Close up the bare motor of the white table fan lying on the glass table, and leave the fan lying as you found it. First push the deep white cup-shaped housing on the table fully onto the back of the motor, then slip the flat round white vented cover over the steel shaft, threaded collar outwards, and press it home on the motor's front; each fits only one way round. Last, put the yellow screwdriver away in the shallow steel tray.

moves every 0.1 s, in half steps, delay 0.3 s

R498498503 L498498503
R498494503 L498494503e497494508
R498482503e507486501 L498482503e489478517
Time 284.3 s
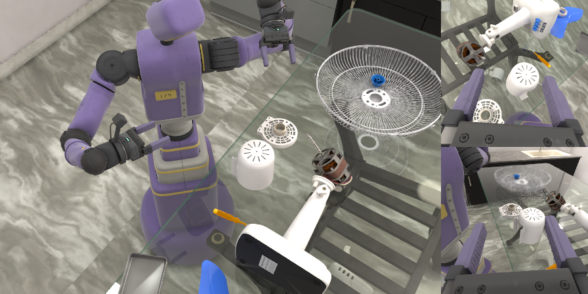C552 R456737453582507557557483420068e391763465 L536725503515550415403492478068e543751564

R498466503e512470501 L498466503e487460523
R498452503e510458500 L498452503e490448520
R498446503e510454497 L498444503498500499500e497440513
R499454502e508458499 L498452503e497448510
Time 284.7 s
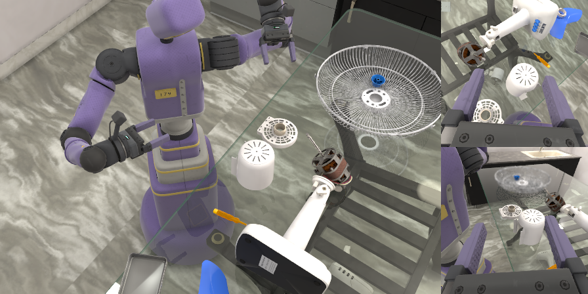C552 R456734453582507557557483420068e392762465 L536722503515550415403492478068e542749565

R499460502e507460501 L497460500e497456510
R499460502e506462502 L497462500e497456508
R499460502e507462501 L498460503e497456508
R498464503e506464502 L499462502500500500500e495458509
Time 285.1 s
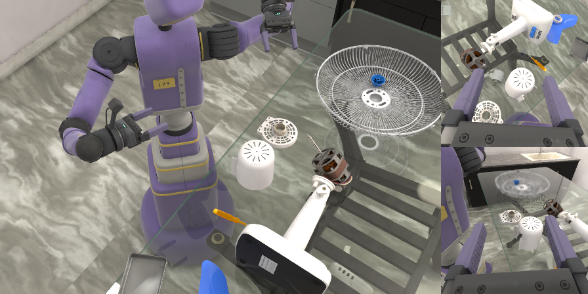C552 R456723453582507557557483420068e393752466 L535711503516549414403493478068e541737569

R496472502e505466507 L499472502e490464513
R497486500e505478504 L499484502e489476511
hold
hold
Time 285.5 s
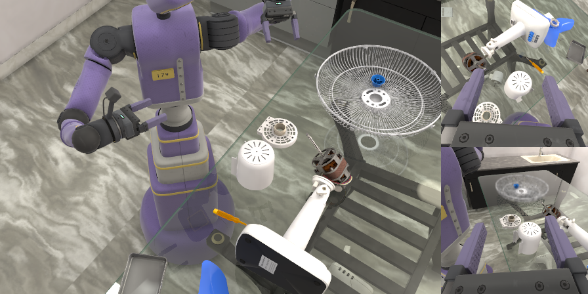C552 R456715453582507557557483420068e394744466 L536703503515550415403493478068e540727571

hold
hold
hold
R500498503
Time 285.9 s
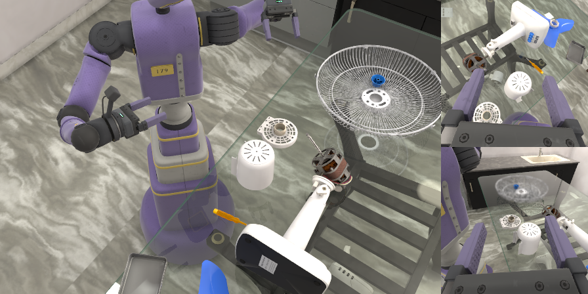C552 R456714452582507557557483420068e395741467 L536702502515550415403493478068e538725573

R506498502501502496500
R517496501503504490500e503506502
R528496499504506485500e505508504
R537496498506510479500e508514506
R545498498510516475500e508520509
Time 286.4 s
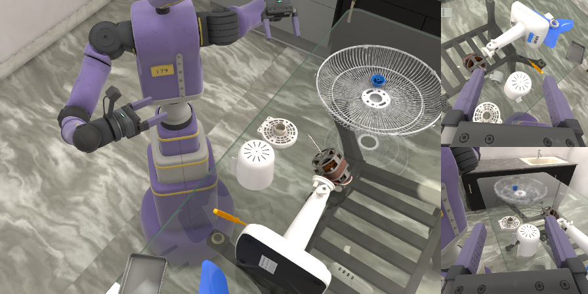C552 R458714452583505556556482419068e395742467 L536702503515549414403493478068e538725573

R553500494513520474500e509522512
R559502490514524473500e510526513
R561508490517530472500e510530516
R562516486520538475500e510532520
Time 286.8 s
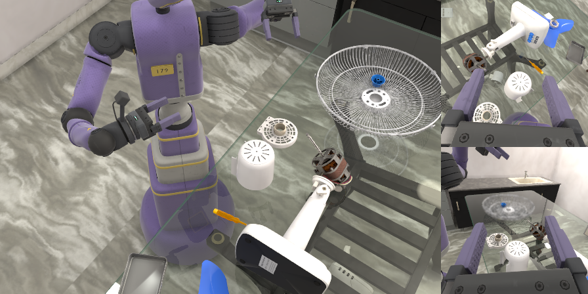C552 R468713452587488548545479413068e396745468 L536702503515549414403493478068e538725573

R562528483523542480500e510532523 L496498502
R558542485527546488500e510534526
R554558487528550497500e511534529
R547574492529550505500e511534531
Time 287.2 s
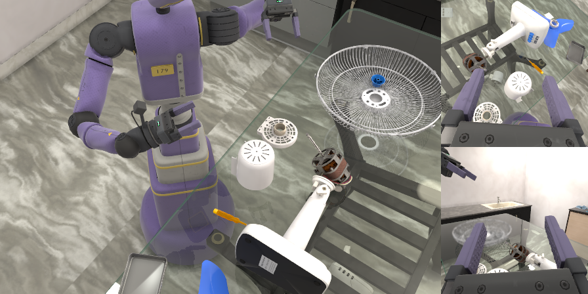C552 R482716448591465523519485403068e399751472 L536702503515550415403493478068e538725573

R541592499532548518500
R531608512530544529500
R522616527529540538500e510528536
R512620543530534546500e510526536
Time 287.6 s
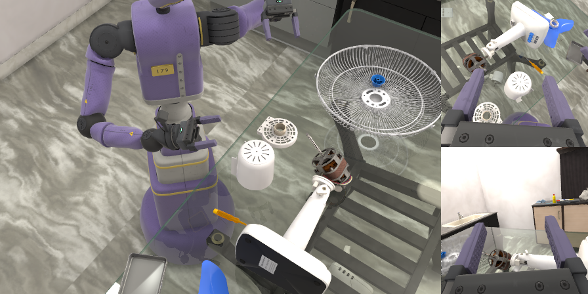C552 R494731446592465481483506402068e401758478 L536702503515550415403493478068e538725573

R505620558529526551500e511522531
R494614569525518553500e509518530
R485602574523510554500e508516529
R478588577520504552500e507514526
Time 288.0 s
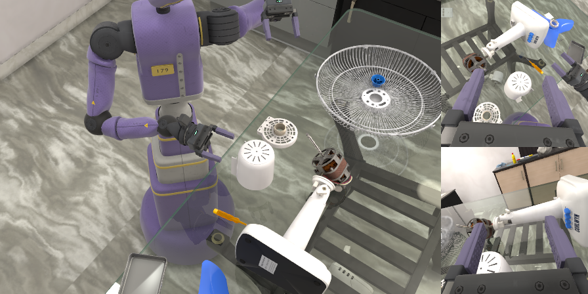C552 R499757453587501451452516414068e403765487 L536702503515549414403493478068e538725573

R472576577518498548500e505512522
R473560570516496541500e505508519
R476546560511494534500e508506516
R478532547509494527500
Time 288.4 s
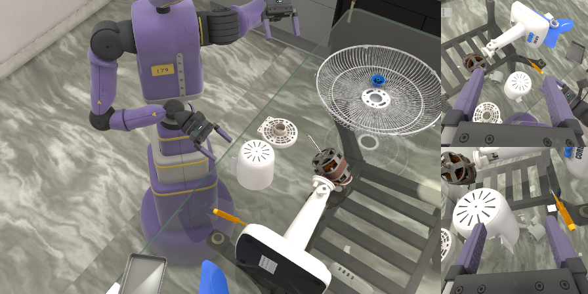C552 R496778469575541449441508420068e405769494 L536702503515549414403493478068e538725573

R482520532506496518500
R489508517504498508500
R495502506
hold
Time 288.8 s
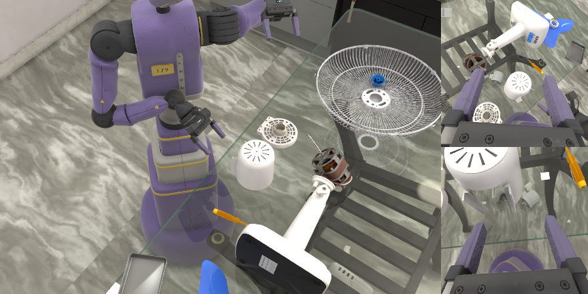C552 R491787481566561455443501418068e405771498 L536702503515549414403493478068e538724573

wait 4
R496498502
hold
hold
hold
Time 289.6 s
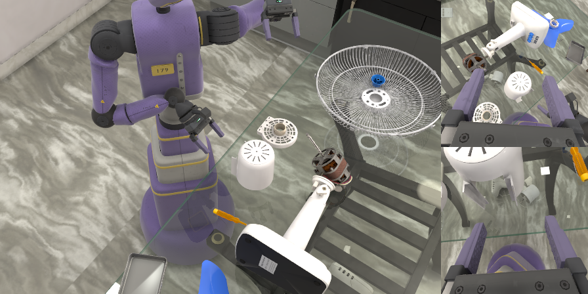C552 R490789483564564457444500417068e405771498 L536702503515549414403493478068e538724573

L500498500
L507492495497496500500
L518484486490492500500
L533476478483488499500e498492503
L548470469478482498500e500490503
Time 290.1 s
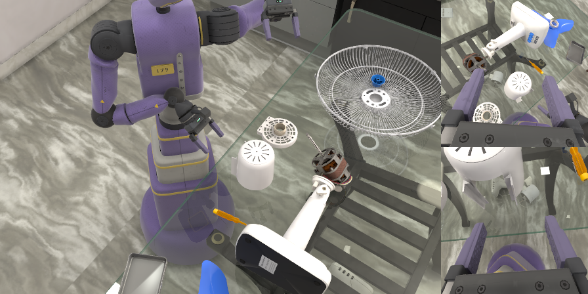C552 R490789483564564457444500417068e405771498 L536702502515549414403493478068e538724573

L561464464475478496500e503488502
L574460464472476491500e502484501
L583460463470476484500e500484503
L587464464469476475500e502480501
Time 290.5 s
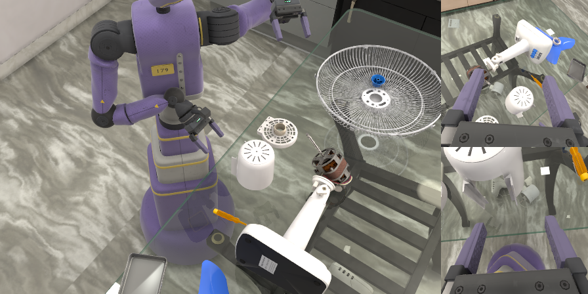C552 R490789483564564457444500417068e405771498 L542698498522542412404490472068e539722573

L584470464472480468500e502480501
L576478465479486458500e504478498
L560494466487494452500e504476495
L540516463497504446500e504478495
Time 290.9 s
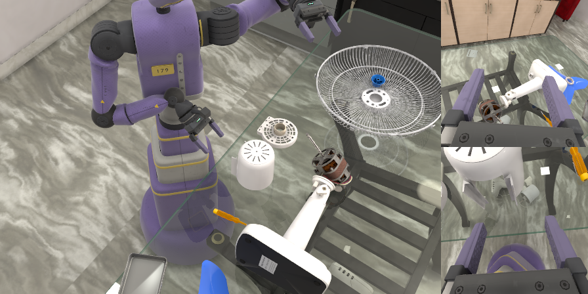C552 R490789483564564457444500417068e405771498 L562690488542517411410492457068e540718573

L517542460507516442500e504478495
L495574461522528443500e504478495
L481618470536538454500
L473660489550544468500e506480489
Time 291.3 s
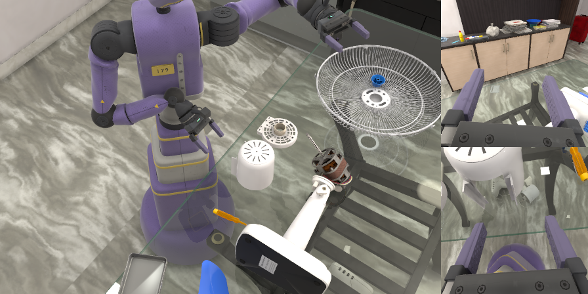C552 R490789483564564457444500417068e405771498 L576689479546492412414519453068e541713572

L466690517562546483500e505478491
L460706550573546494500e506478489
L453700585577546502500e505480491
L451684614579542509500e506482489
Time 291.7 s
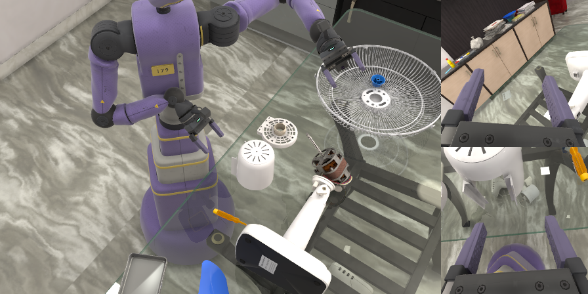C552 R490789483564564457444500417068e405771498 L574714473519504402418556486068e541709570

L453656634577536512500e507480485
L458622640573530514500e507482485
L464590632564526515500e506490489
L471562615553520514500e506496492
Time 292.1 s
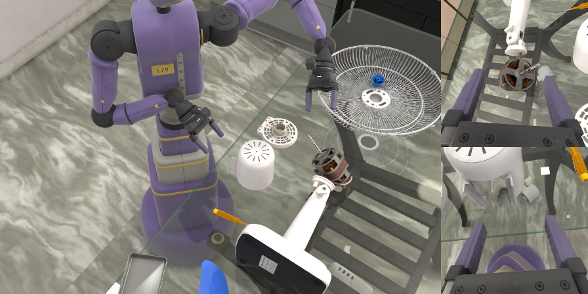C552 R490788483564564457444500417068e405770498 L564758489486556418424547545068e542706569

L479538585538512510500e506492489
L488518551525506504500e503494492
L494504521
L498498503
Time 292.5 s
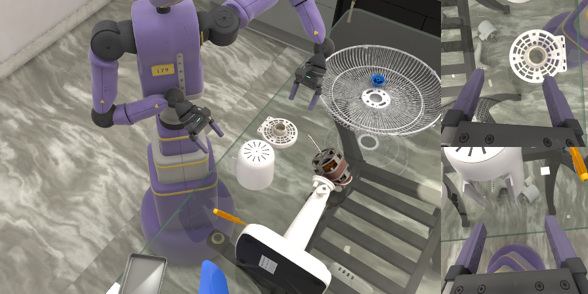C552 R490788483564564457444500417068e405771498 L556780518465583457432509573068e542703568

L498498499500502500500
hold
R499498502500500500495
R501502498 L494506498
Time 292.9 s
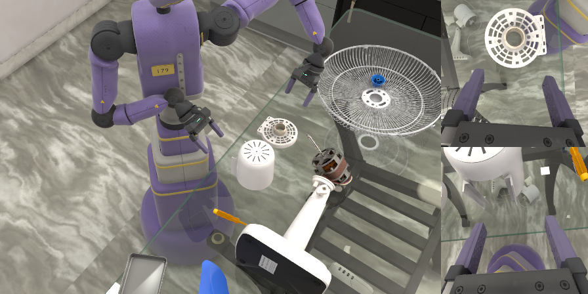C552 R490789483564564457444500417068e405771498 L555783525462587467434500575068e542703568

R507508495500500500483 L488518493500500500497
R515516491 L481536488
R521524486499500502471 L474552482498500499494
R524526483 L470558479
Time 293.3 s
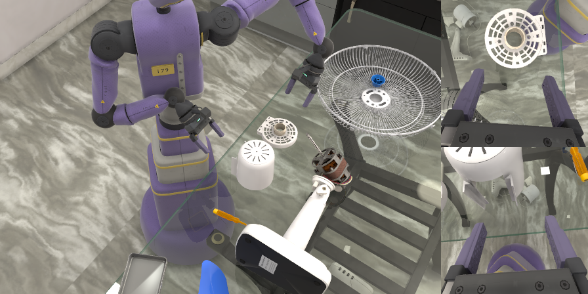C552 R490789483564564457444500417068e405771498 L554783524462587468435500576068e543703567

R526528483500500500491 L470560479500500500497
R525526484 L472554481
R522524485500500500495 L475548483498500499497
R518522486 L480540487
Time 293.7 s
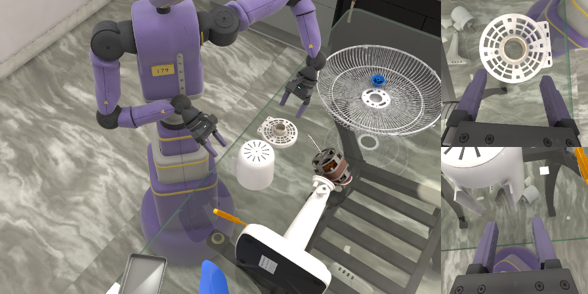C552 R494793480563565457444499417039e409771497 L550793521462586467435500576062e547708562

R519520489 L485530490501500498500e514516466
R515514491 L488520493e512510466
R508508493 L492514497e507508478
R501504498 L496506499e504506488
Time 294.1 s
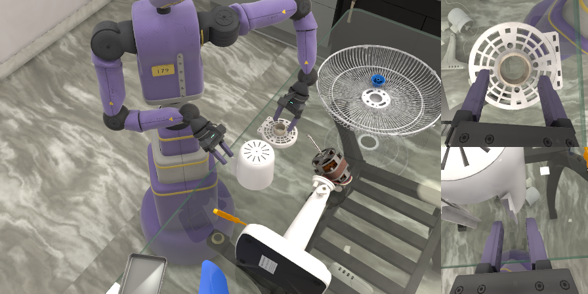C552 R500799476563565457444499417026e415771496 L545805516462586467435500576056e551715555

R499500502500500500497
R499498502500500500497
hold
L497498500
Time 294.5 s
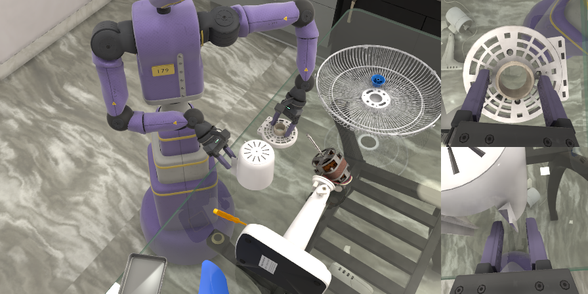C552 R503802474563565457444499417026e417771496 L543810515462587467435500576056e553717550

R496500502500500500477 L497498500500500500460
L497498500500500500460
L499498502500500500460
R499498502 L499498502500500500460
